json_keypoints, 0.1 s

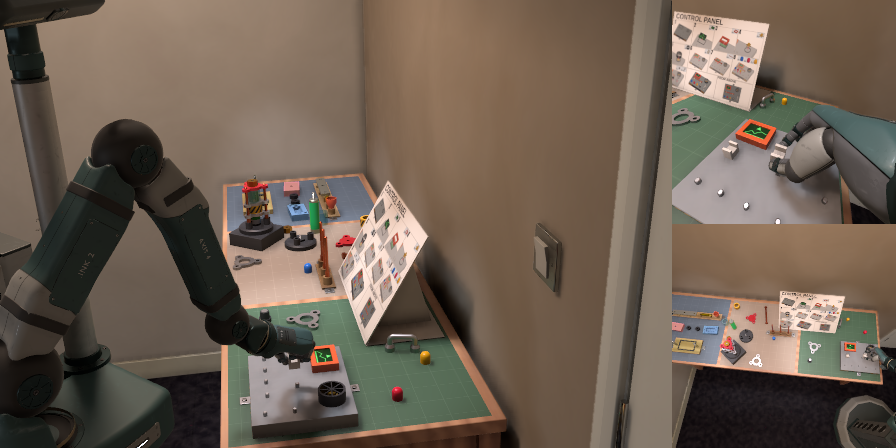R 111 513 95, -38 40 -83, 72 70 1, 6, tips 15 32 124, 16 63 125, 7 45 63. Base. Camera 944 -431 867, -56 74 -36, 81 59 -4
{"arm": {"points": [156.9, 464.8, 194.8, 101.7, 503.6, 94.8, 120.3, 521.8, 95.0], "thumb": [14.8, 32.5, 123.8], "index": [15.6, 62.5, 125.1], "middle": [6.9, 44.5, 63.3]}, "base": [0.0, 0.0, 0.000]}

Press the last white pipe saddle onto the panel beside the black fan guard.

{"arm": {"points": [156.9, 464.9, 194.9, 104.0, 505.8, 94.8, 118.3, 519.8, 95.0], "thumb": [19.0, 63.0, 109.9], "index": [21.3, 32.3, 111.0], "middle": [6.9, 43.8, 63.8]}}
